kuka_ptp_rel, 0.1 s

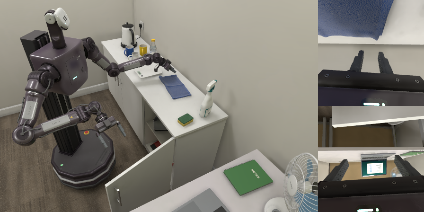R joints 13 60 -38 131 11 -86 72, 508 -290 876, 71 -41 -57, 50 87 0, 110. L joints 20 26 31 74 -15 -54 18, 602 644 803, 61 43 -66, -57 82 0, 34. Torso joints 626. Camera 952 -1010 1802, -21 74 -64, 96 29 2

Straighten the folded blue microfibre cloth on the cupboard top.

L: PTP_REL {A1 -0.02, A2 0.00, A3 0.10, A4 0.09, A5 -0.09, A6 -0.07, A7 0.00}
